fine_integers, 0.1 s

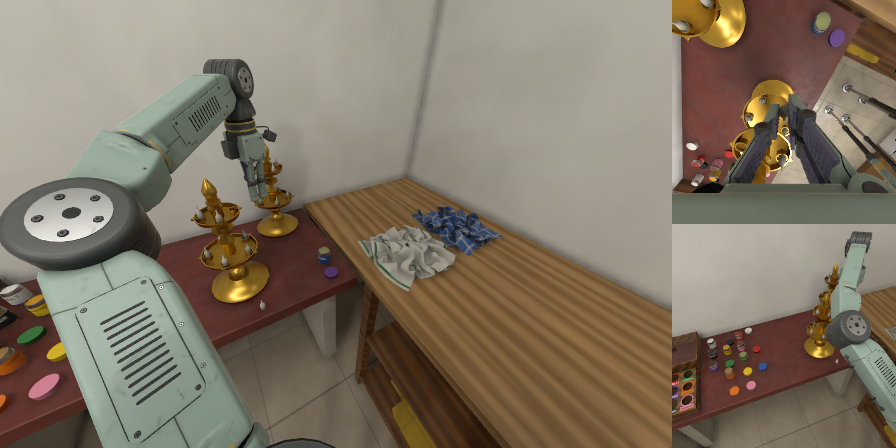R 805 -26 298, 0 0 -100, -88 -48 0, 11. Base. Camera 238 -32 566, 76 -29 -58, -36 -93 0
80461,-2644,29751,-27055,15963,-48,1071,0,0,0

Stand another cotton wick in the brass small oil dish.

80378,1571,31251,-27018,15932,-7,949,13,9,1
